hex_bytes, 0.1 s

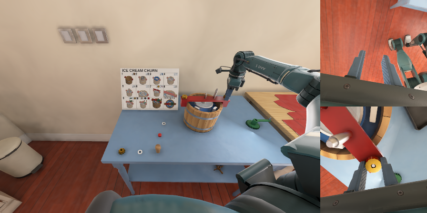R 378 363 538, 0 100 -1, 42 0 91, 29. L -444 232 114, 0 100 0, 100 0 -5, 34. Base. Head -23 39. Camera 563, 0 63 78, 100 0 0

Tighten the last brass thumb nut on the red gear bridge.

800800800800800800D69800800800800800800B0D800800800800800
